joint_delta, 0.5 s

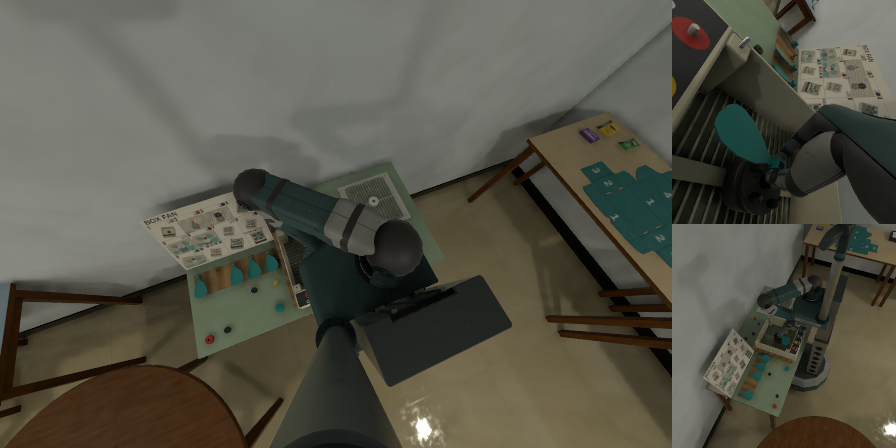R joints -42 87 139 -85 -26, 228 152 847, 23 -15 -96, 45 89 -3, 4, tips 15 33 124, 16 58 126, 7 45 63. Torso joints 865. Base. Camera -8 153 1791, 34 -13 -93, -37 -93 0

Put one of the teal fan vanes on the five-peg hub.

R495513487499499496t503517495i503482493m500500500 B500500500
